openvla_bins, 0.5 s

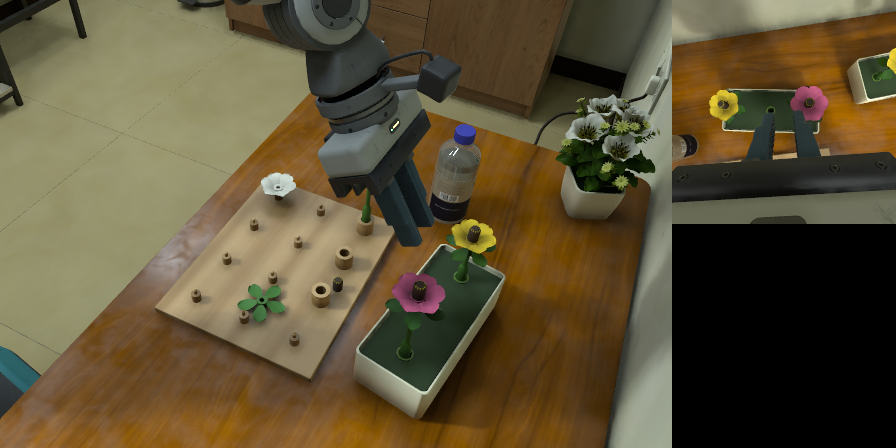R 76 0 582, 41 79 46, -49 61 -62, 20. Camera 631, 4 -69 -72

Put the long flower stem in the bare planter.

116 62 181 129 110 107 46
